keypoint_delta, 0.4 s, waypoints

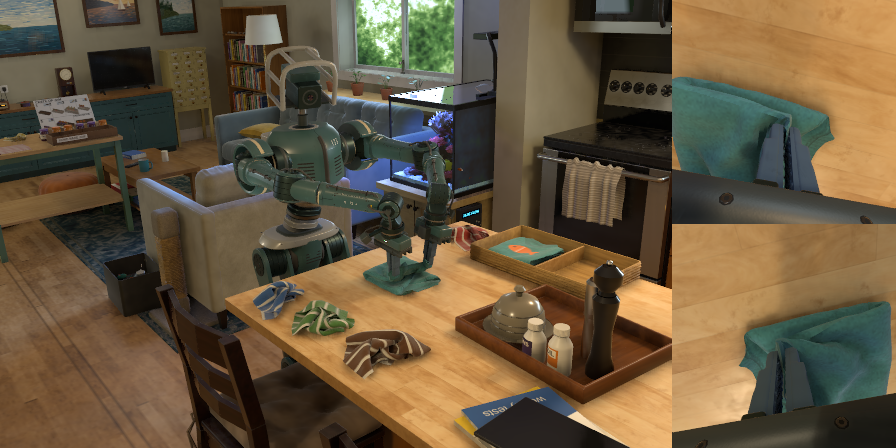R 130 775 1765, 3 99 14, -60 -9 79, 6. L 239 781 1845, -14 99 1, 57 9 -81, 4. Base. Camera 843, -2 33 94, 100 5 0

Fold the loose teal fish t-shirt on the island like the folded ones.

R512528482494500509499500502 L512529483494500508499500501 B500500500
